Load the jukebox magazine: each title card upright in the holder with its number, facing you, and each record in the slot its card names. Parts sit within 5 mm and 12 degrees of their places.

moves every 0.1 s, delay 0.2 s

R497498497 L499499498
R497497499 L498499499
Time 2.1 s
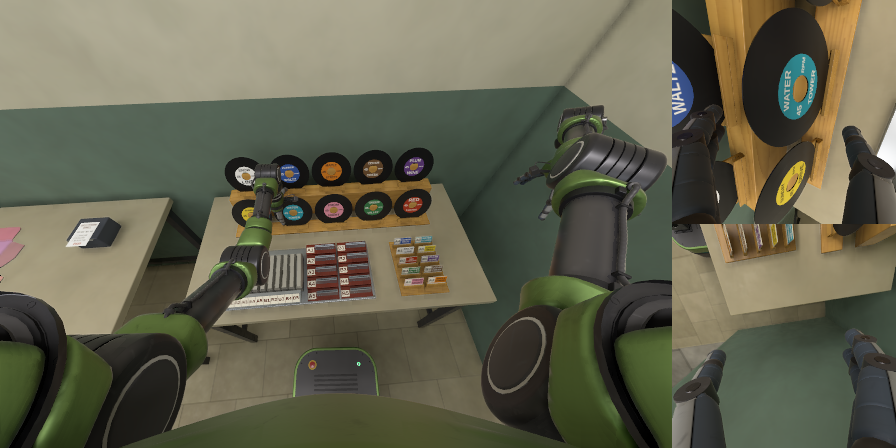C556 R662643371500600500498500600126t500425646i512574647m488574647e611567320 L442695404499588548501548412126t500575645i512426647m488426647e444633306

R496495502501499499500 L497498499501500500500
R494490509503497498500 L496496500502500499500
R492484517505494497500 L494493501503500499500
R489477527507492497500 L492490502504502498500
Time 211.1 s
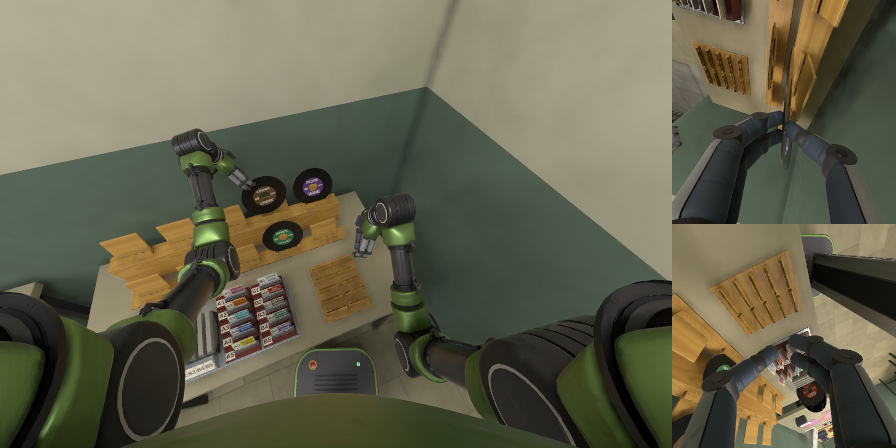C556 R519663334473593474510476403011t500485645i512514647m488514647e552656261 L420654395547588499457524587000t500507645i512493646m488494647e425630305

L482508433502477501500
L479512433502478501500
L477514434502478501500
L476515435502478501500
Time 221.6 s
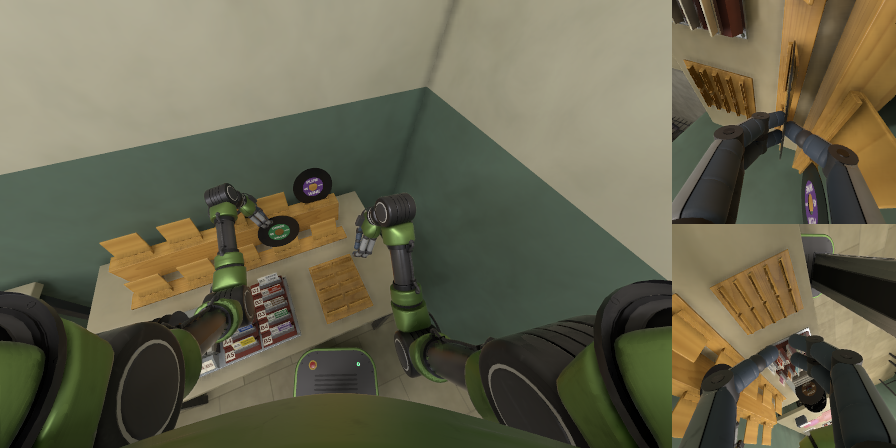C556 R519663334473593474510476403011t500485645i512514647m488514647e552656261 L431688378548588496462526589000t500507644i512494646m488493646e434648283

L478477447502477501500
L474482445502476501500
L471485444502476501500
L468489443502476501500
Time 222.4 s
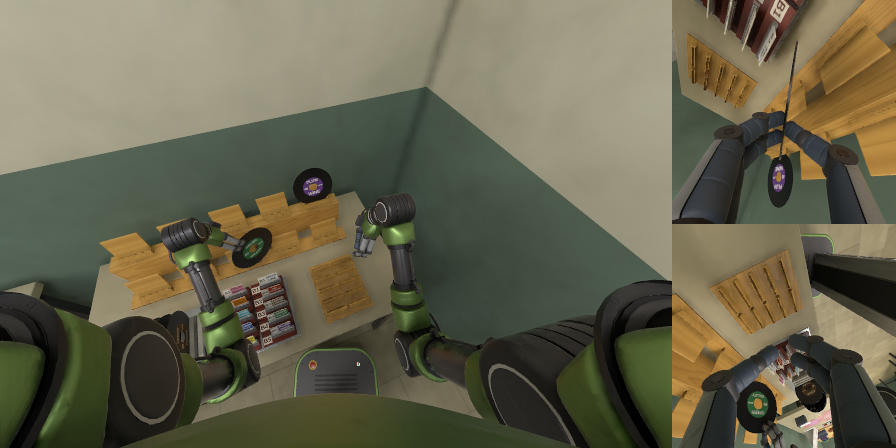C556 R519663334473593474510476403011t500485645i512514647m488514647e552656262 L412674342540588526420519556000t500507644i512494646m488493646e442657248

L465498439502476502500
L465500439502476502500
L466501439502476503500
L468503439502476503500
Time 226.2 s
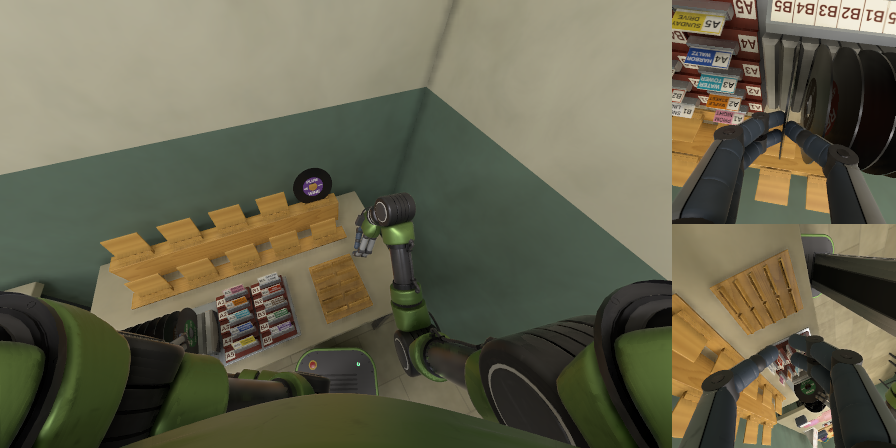C556 R519663335473593474510476403011t500485645i512514647m488514647e552656263 L377699272491586550406509467000t500509645i512493646m488492646e484649238

L503495498t500503500i500497500m500497500
L502489497
L502481498t500501500
L502474502500502499500t500501500i500498500m500499500
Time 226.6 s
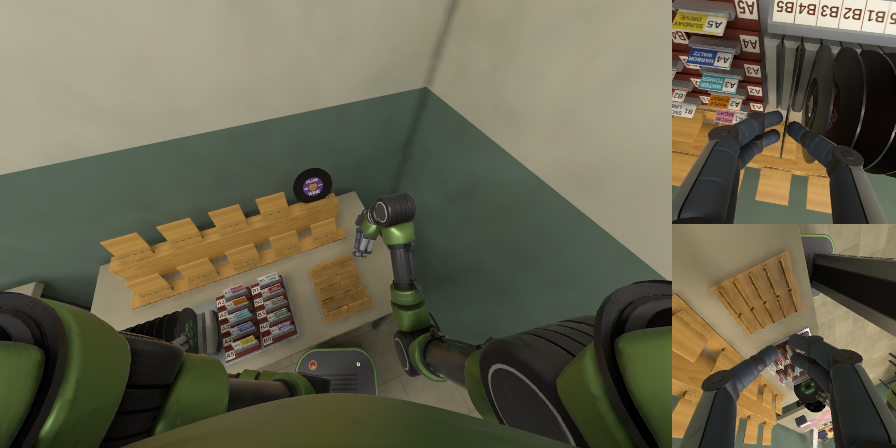C556 R519663335473593474510476403011t500485645i512514647m488514647e552656263 L378698272491586550406509466006t500512645i512489646m488488646e485649238

L503468516500505499500i500497500
L504465530500509499500t500502501m500498501
L508466545499513499500
L512469554499517498500
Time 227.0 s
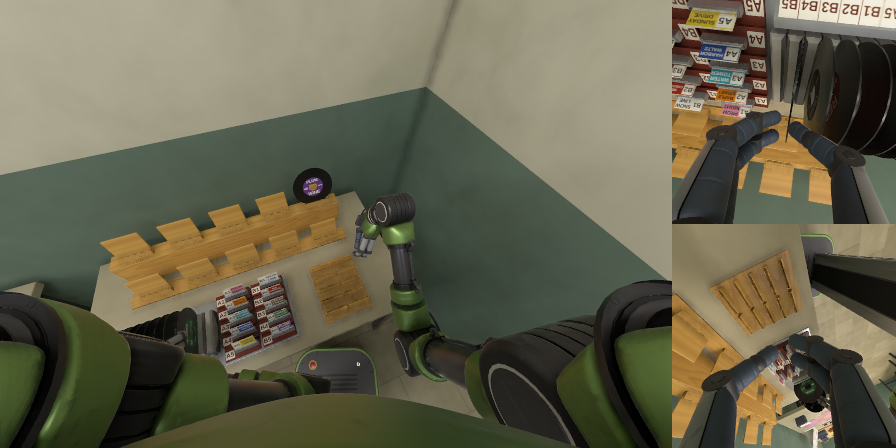C556 R519663335473593474510476403011t500485645i512514647m488514647e552656263 L378690275493586550405510469009t500514645i512487646m488488646e482650235

L516473560498520498500
L520477562498522498500
L523480562498523498500
L526483562499522498500
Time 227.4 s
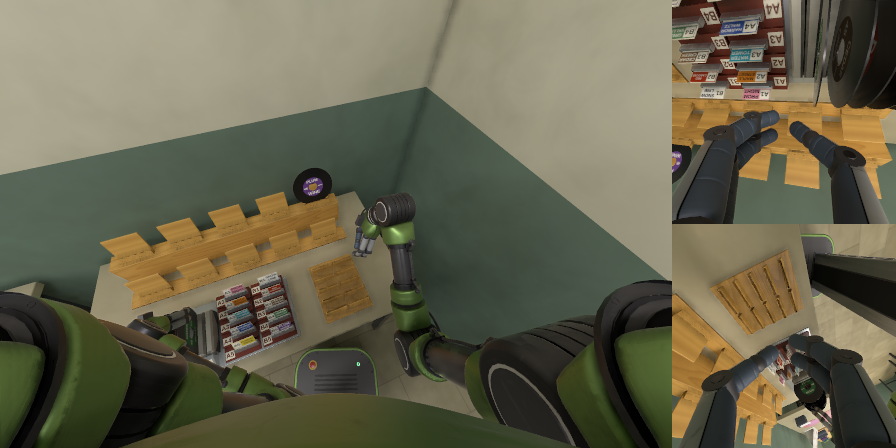C556 R519663335473593474510476403011t500485645i512514647m488514647e552656263 L382681290502587549402511485011t500515646i512486646m488486647e473652230

L529485561499522497500
L531487560499521497500
L532488560498521498500
L533489560498520498500
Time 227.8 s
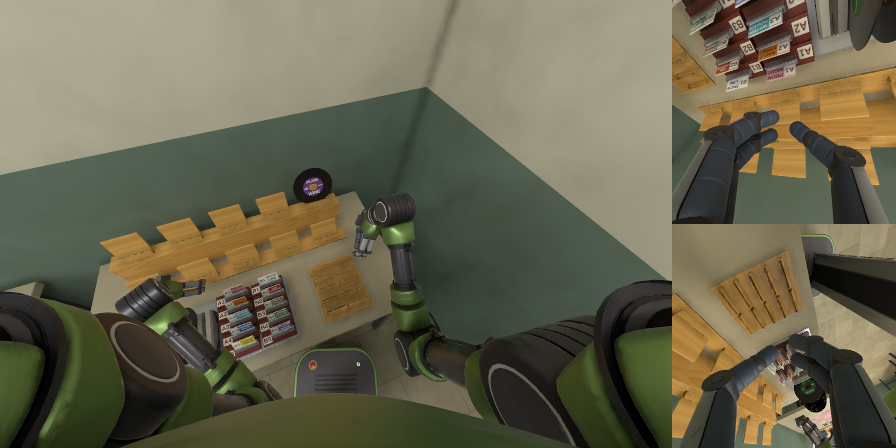C556 R519663335473593474510476403011t500485645i512514647m488514647e552656263 L391675311516589544401512510011t500515646i512486646m488486647e458656231

L535490559499520498500
L536490559499520498500
L537491558499520498500
L537491558498520498500
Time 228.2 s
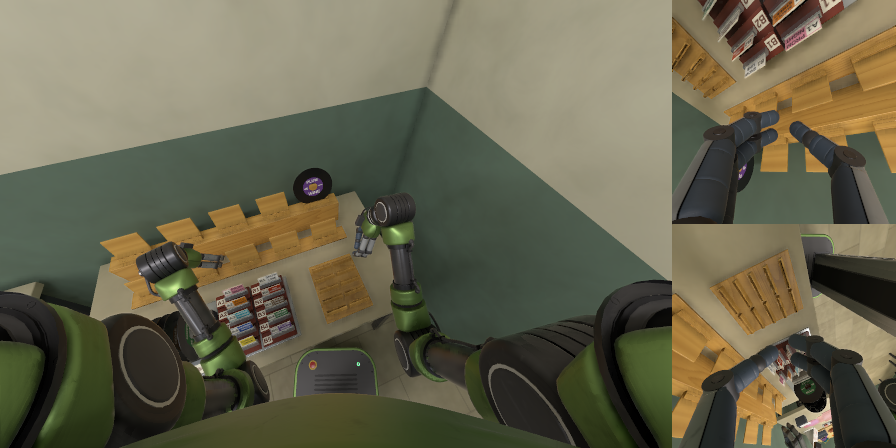C556 R519663335473593474510476403011t500485645i512514647m488514647e552656262 L402671332527589536407515533011t500515646i512486646m488486647e446658242

L538492558499519498500
L538492557499519498500
L539492557499519498500
L539492557498519498500
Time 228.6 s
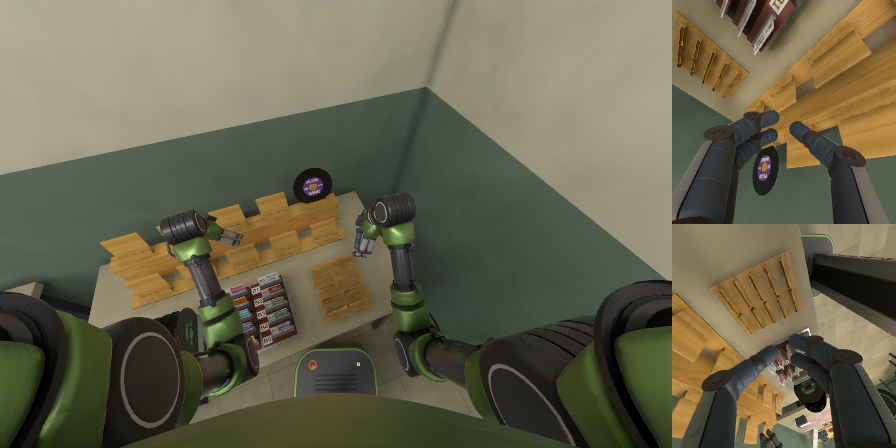C556 R519663334473593474510476403011t500485645i512514647m488514647e552656262 L416668354538589525419518555011t500515646i512486646m488486647e438655262

L539492557498519498500
L539492557499519498500
L539492557499519498500
L540492556499519498500
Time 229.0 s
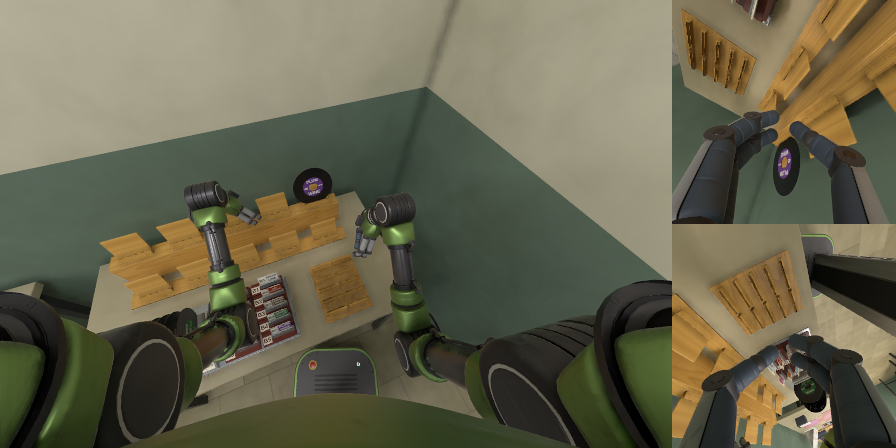C556 R519663334473593474510476403011t500485645i512514647m488514647e552656262 L430666373544589513434522572011t500515646i512486646m488486647e436649280

L539492556499518499500
L539492556499517499500
L539492557500514499500
L539493557500512499500
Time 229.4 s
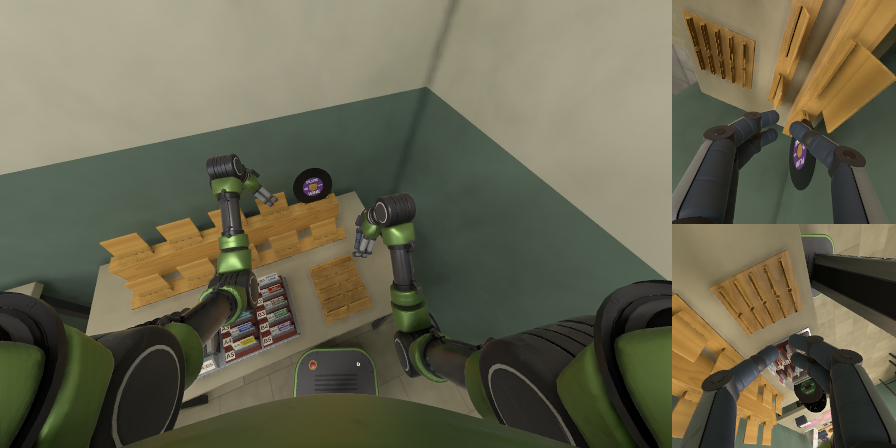C556 R519663334473593474510476403011t500485645i512514647m488514647e552656262 L441664390547588503450525583011t500515646i512486646m488486647e437642294

L537493556500508499500
L535494553500505500500
L530496545501502500500
L524500535
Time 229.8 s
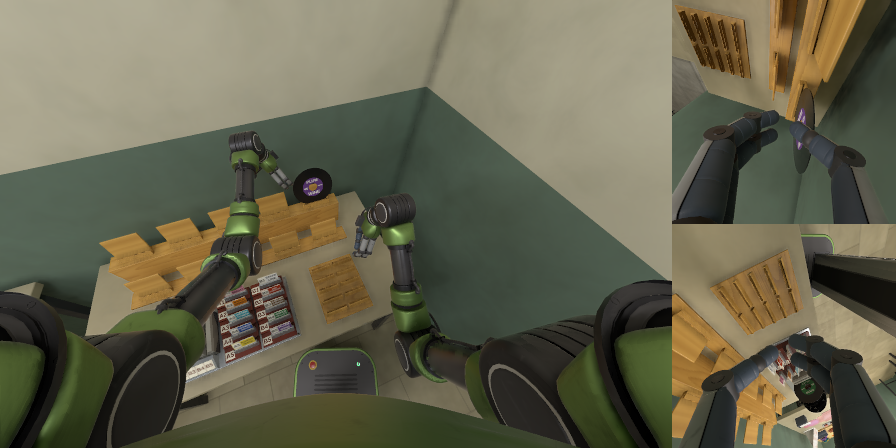C556 R519663334473593474510476403011t500485645i512514647m488514647e552656261 L456662412548587493465527590011t500515646i512486646m488486647e441621317

L516506521
L510510509
L506512500
L504511498
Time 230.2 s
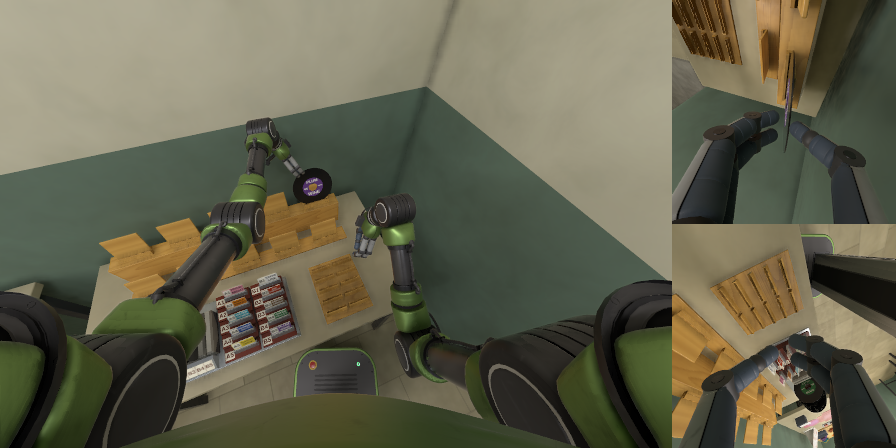C556 R519663334473593474510476403011t500485645i512514647m488514647e552656261 L464662423548587493466527590011t500515646i512486646m488486647e444609325

L502508497
hold
hold
hold
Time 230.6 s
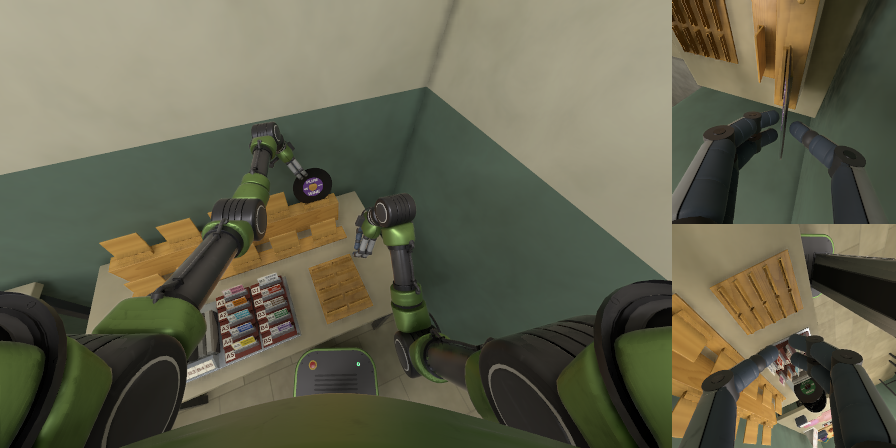C556 R519663334473593474510476403011t500485645i512514647m488514647e552656261 L465666424548587493465526590011t500515646i512486646m488486647e445609325

hold
hold
hold
L500498497
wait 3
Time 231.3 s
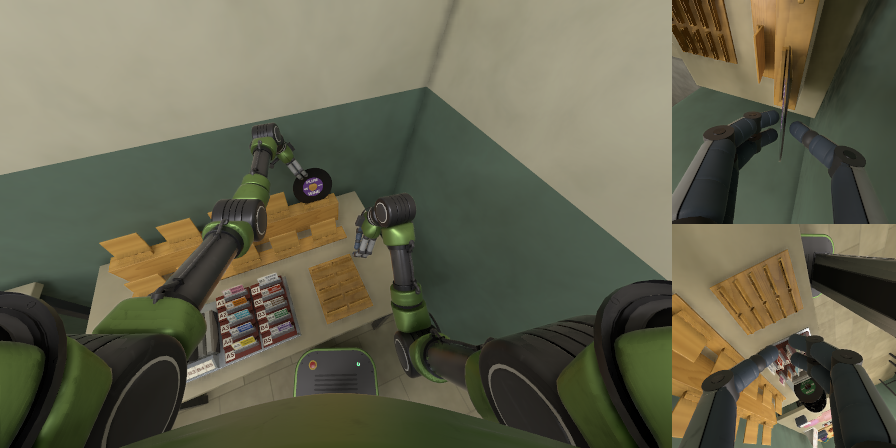C556 R519663334473593474510476403011t500485645i512514647m488514647e552656261 L465666424548587493465526590011t500515646i512486646m488486647e445610324

L501499497t500495500i500503501m500505500
L502500497i500504501
Lt500494500i500504500m500506500
Lt500494500i500506500m500506500
Lt500495500i500506500m500505500
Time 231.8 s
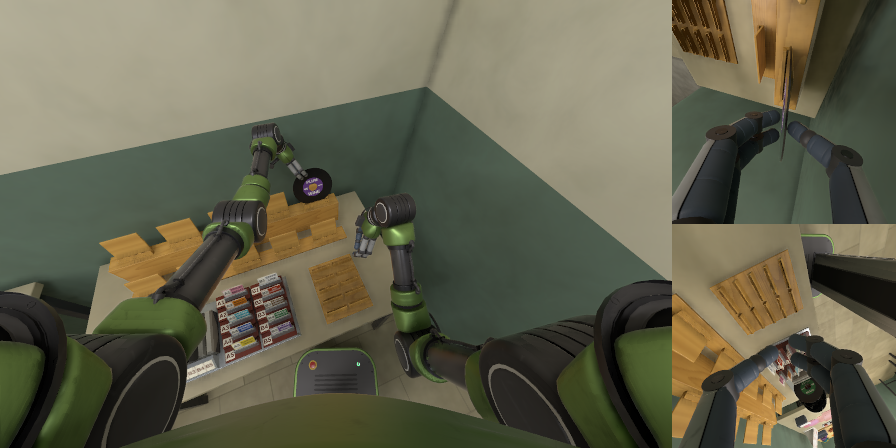C556 R519663334473593474510476403011t500485645i512514647m488514647e552656261 L466666423548587493465526590004t500511646i512489647m488490647e445610324

Lt500499500i500505500m500501500
Lt500492496i500505497m500507497
L500499498t500485492i500509495m500512494
L500495499t500480489i500513493m500516492
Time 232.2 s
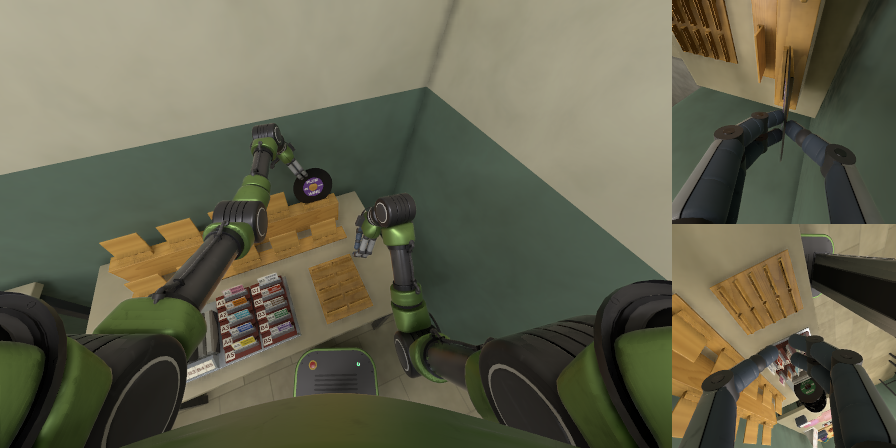C556 R519663334473593474510476403011t500485645i512514647m488514647e552656261 L466666423548587493465526590000t500508646i512493647m488493647e445610324

L499488500i500513493
L499479501i500514493m500516492
L499473500
L499472493499499500500
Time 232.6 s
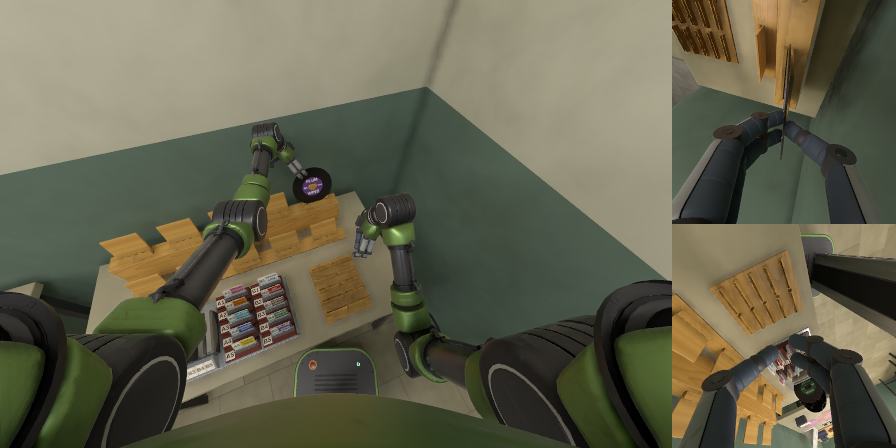C556 R519663334473593474510476403011t500485645i512514647m488514647e552656261 L466665424548587493465526590000t500507645i512493646m488493647e445610324

L498475482499498500500
L493483465498496499500
L487490451497493499500
L478496441497489498500
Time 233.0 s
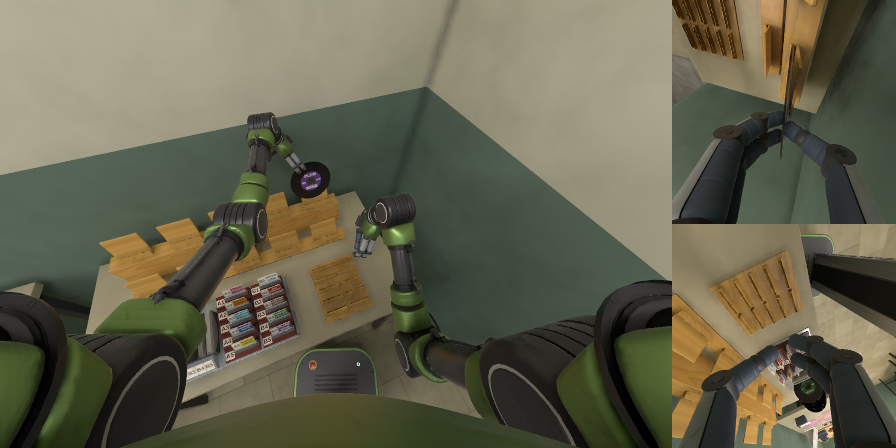C556 R519663334473593474510476403011t500485645i512514647m488514647e552656261 L465655419548587494463527589000t500507645i512493646m488493647e445615321

L472500437496487498500
L468504436496485498500
L465506437496485498500
L464508439497484498500
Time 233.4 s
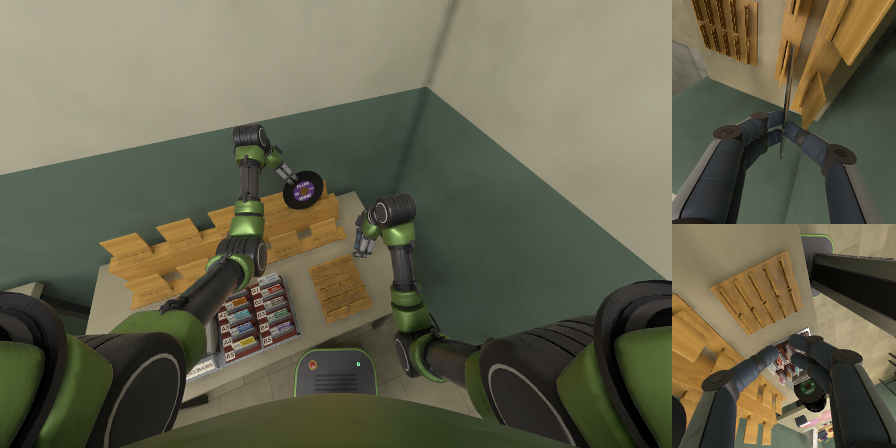C556 R519663334473593474510476403011t500485645i512514647m488514647e552656261 L458655402550586497454530583000t500507645i512493646m488493647e443629310

L462509440497484498500
L461509440497485498500
L461509440498485498500
L460510441499485498500
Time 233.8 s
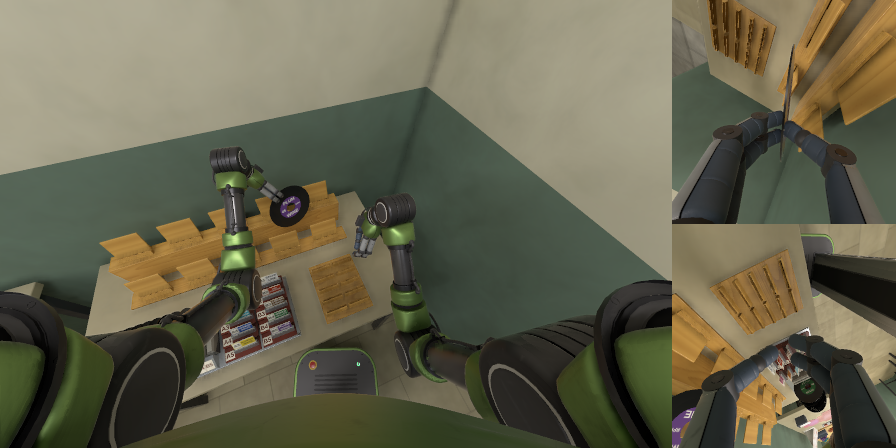C556 R519663334473593474510476403011t500485645i512514647m488514647e552656262 L445657383552585505439533572000t500506645i512493646m488493647e439642293

L460511441499484499500
L460511442500484499500
L461511442500484500500
L461511442501484501500
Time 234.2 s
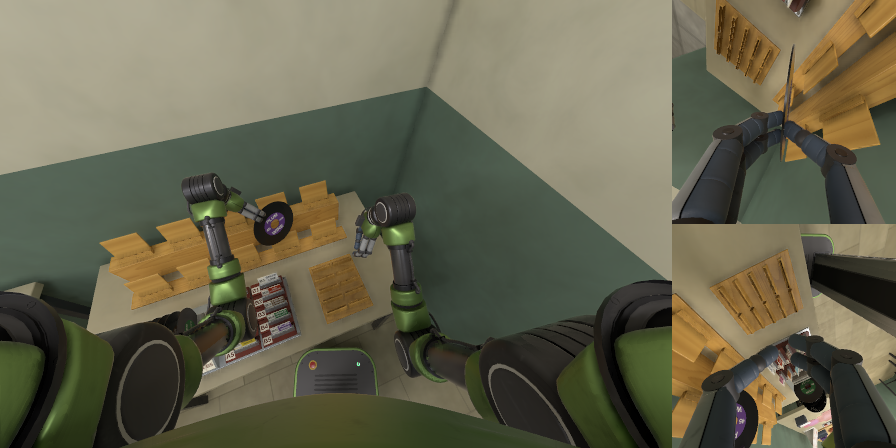C556 R519663334473593474510476403011t500485645i512514647m488514647e552656262 L432661363552584513428535560000t500506645i512493646m488493647e436651276

L461511442501483502500
L462511441502483502500
L462511441502482503500
L463511441503482504500
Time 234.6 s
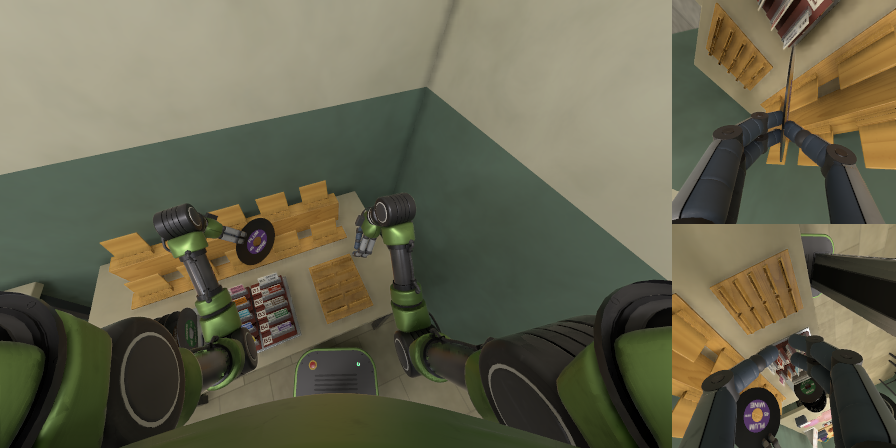C556 R519663334473593474510476403011t500485645i512514647m488514647e552656262 L418665344548584524417534545000t500506645i512493646m488493647e438656258

L464512441502481505500
L465512441502480506500
L466512441502480507500
L467513440503479507500
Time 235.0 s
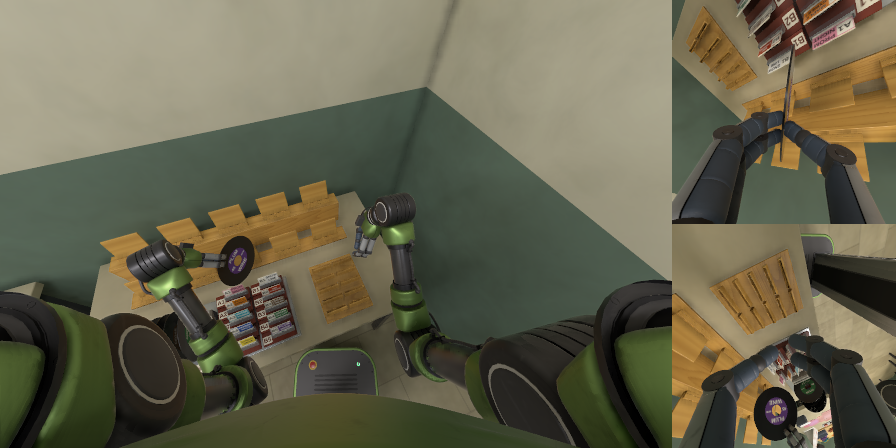C556 R519663335473593474510476403011t500485645i512514647m488514647e552656262 L403669323536585538407528524000t500506645i512493646m488493647e449657239

L468513439502479507500
L471514438502478508500
L474514438502478508500
L478516438501478508500
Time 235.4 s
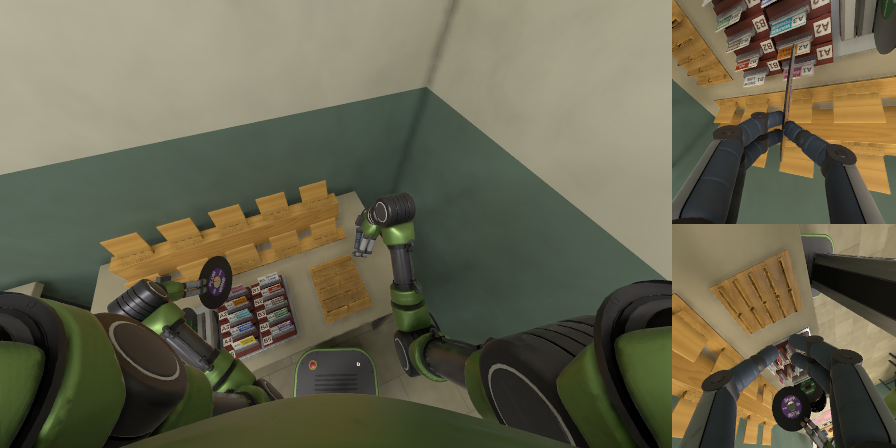C556 R519663335473593474510476403011t500485645i512514647m488514647e552656262 L393673305521586547402521504000t500506645i512493646m488493647e460656231

L483516438501479507500
L490516444500483506500
L497516452500487505500
L501514466500492504500
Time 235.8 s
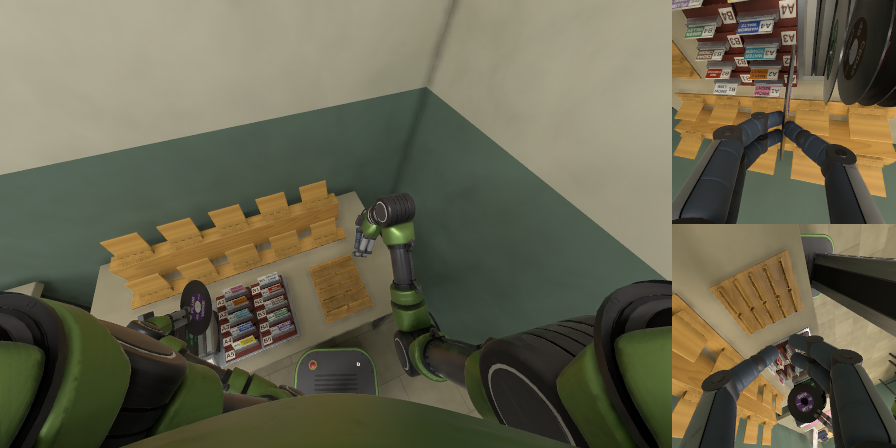C556 R519663335473593474510476403011t500485645i512514647m488514647e552656263 L385679283500586551403513478000t500506645i512493646m488493647e481650231

L503512479
L502508490500498501500
L501504495t500483491m500517491
hold
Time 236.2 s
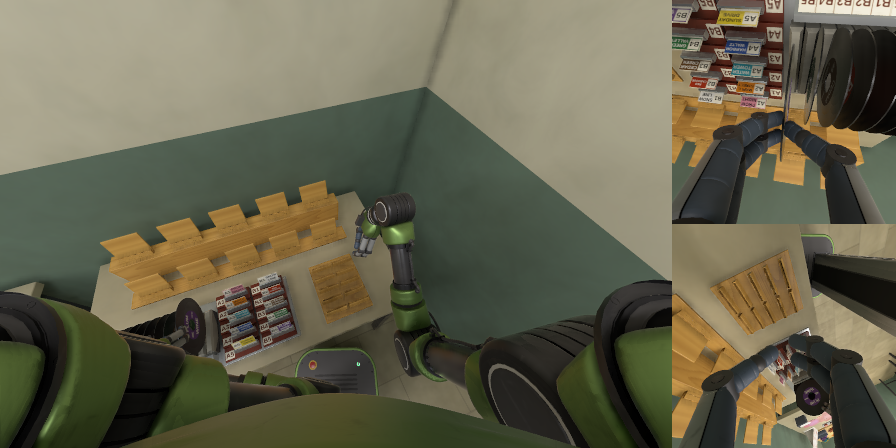C556 R519663335473593474510476403011t500485645i512514647m488514647e552656263 L385683274493586551405510471000t500506645i512493646m488493647e489646235

hold
hold
hold
hold
L500500500
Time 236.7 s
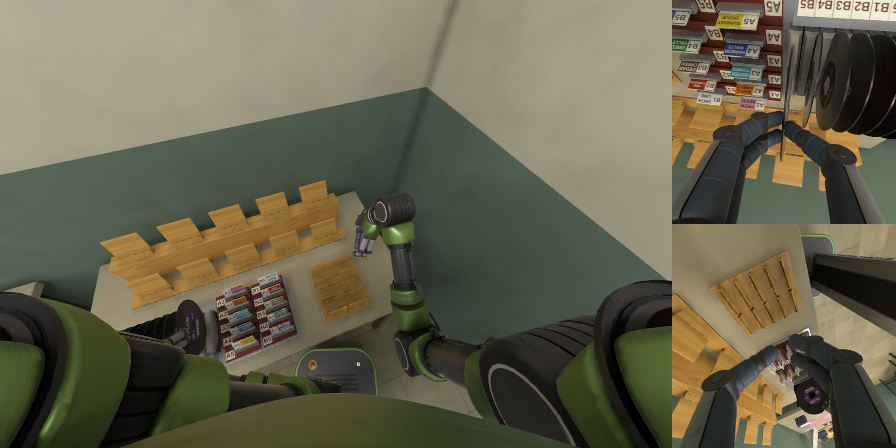C556 R519663335473593474510476403011t500485645i512514647m488514647e552656263 L385684274493586551405510471000t500507645i512493646m488494647e490646235

hold
hold
hold
L495503497499500501500
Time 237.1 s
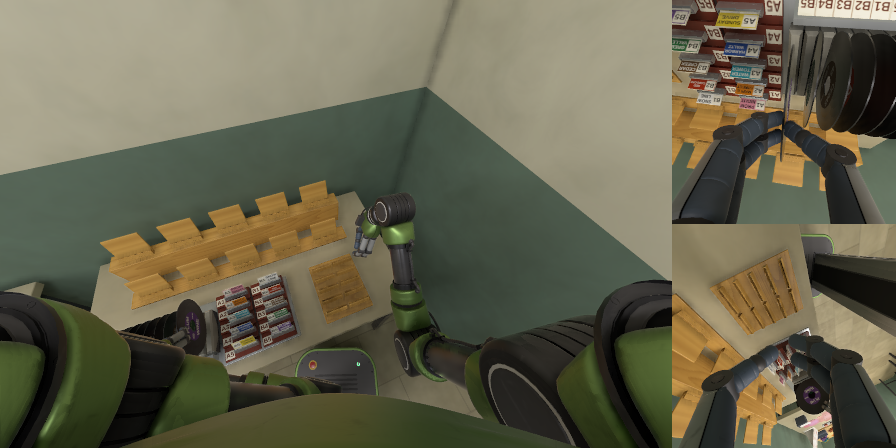C556 R519663335473593474510476403011t500485645i512514647m488514647e552656263 L385684274493586551405510471000t500507645i512493646m488494647e490646235

L491506496499500502500
L492509496
L496512497
L499516498
L501522499
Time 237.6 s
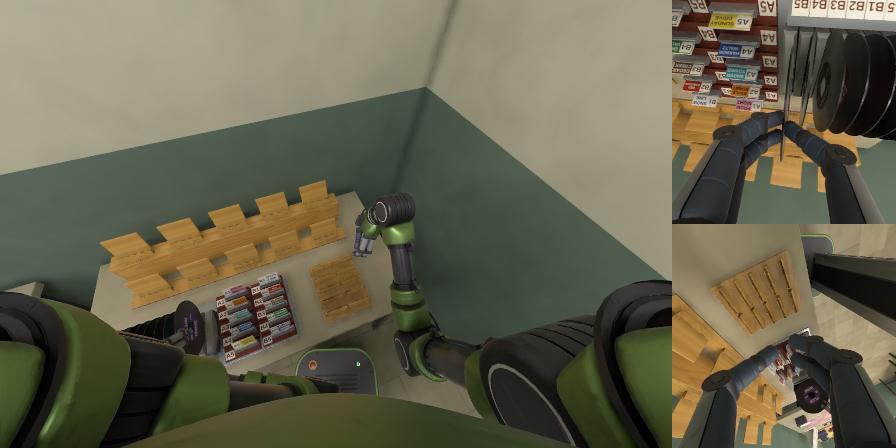C556 R519663335473593474510476403011t500485645i512514647m488514647e552656263 L383686273492586550405508471000t500507645i512493646m488494647e489647236

L501526499
L502527499
L502524500
L502519500
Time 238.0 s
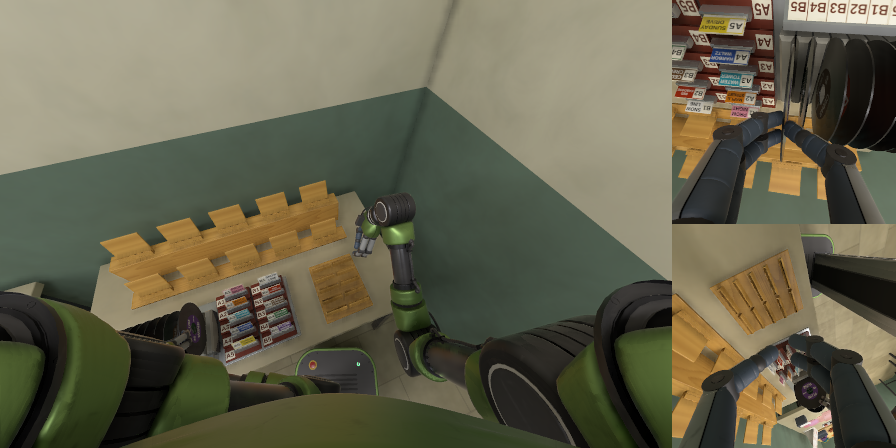C556 R519663335473593474510476403011t500485645i512514647m488514647e552656263 L383694273492586550405508471000t500507645i512493646m488494647e489646236

L502512499
hold
hold
hold
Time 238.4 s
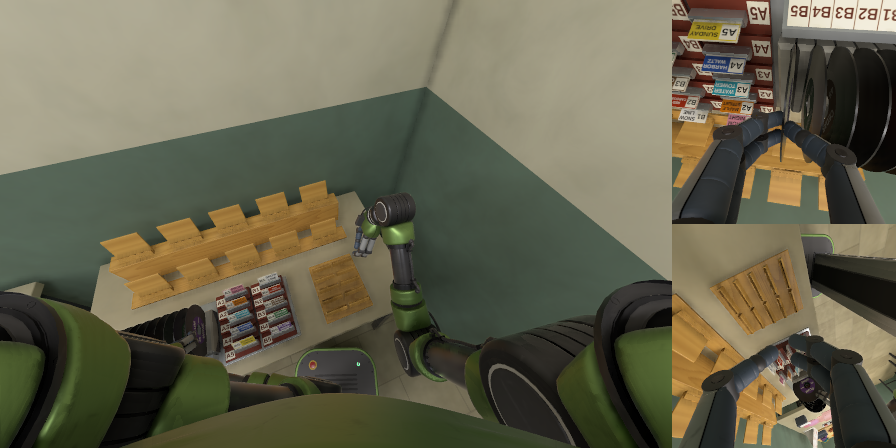C556 R519663335473593474510476403011t500485645i512514647m488514647e552656263 L383700273492586550405508471000t500507645i512493646m488494647e490646235

Lt500487494i500510496m500513494
L501500499t500495498i500504499m500505498
Lt500501500i500499500m500499500
L502500500t500502500i500498500m500498500
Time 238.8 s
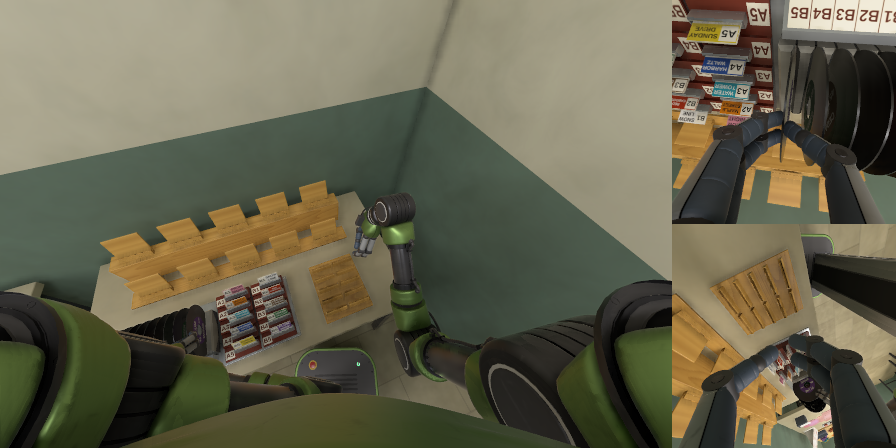C556 R519663335473593474510476403011t500485645i512514647m488514647e552656263 L384700273491586550405508471000t500507645i512493646m488493647e490646235

Lt500503500i500497500m500497500
L502499500t500504500i500496500m500496500
L502495498t500506500i500496500m500495500
L502490496t500505500
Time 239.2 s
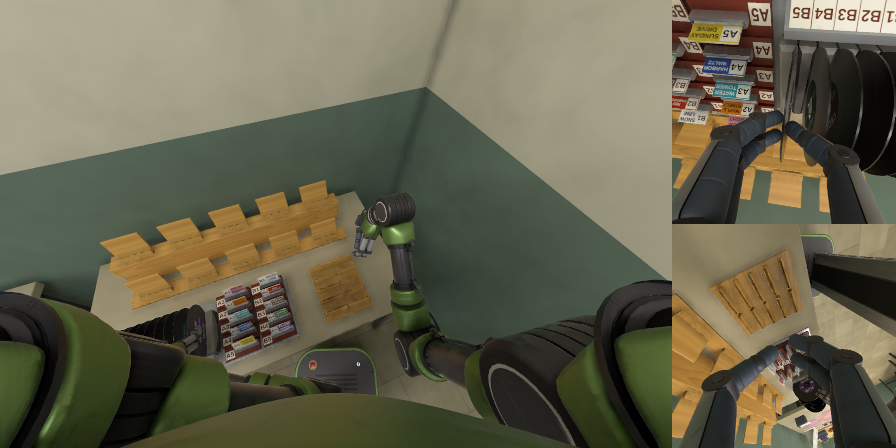C556 R519663335473593474510476403011t500485645i512514647m488514647e552656263 L384700274491586550405508471002t500510645i512490647m488491647e490646235

L500480491t500503500i500498500
L498472486
L492463476
L486459468
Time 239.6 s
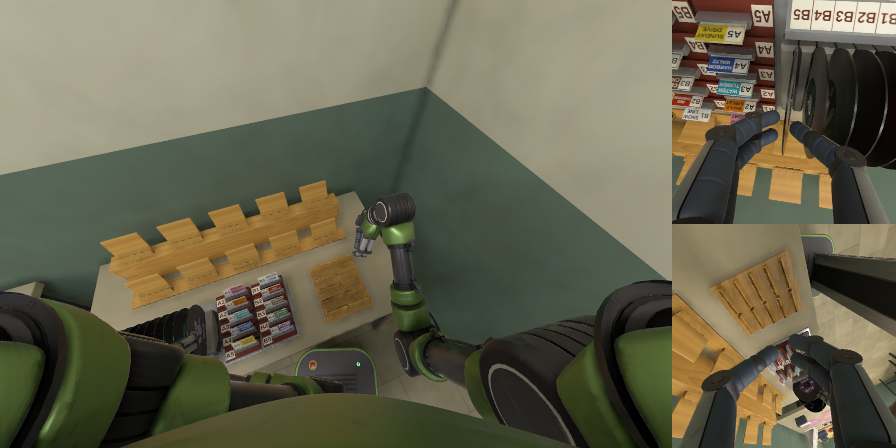C556 R519663335473593474510476403011t500485645i512514647m488514647e552656263 L384695272491586550405508471011t500515645i512487647m488486647e491645237

L481456461
L480457460
L482461463
L485467469
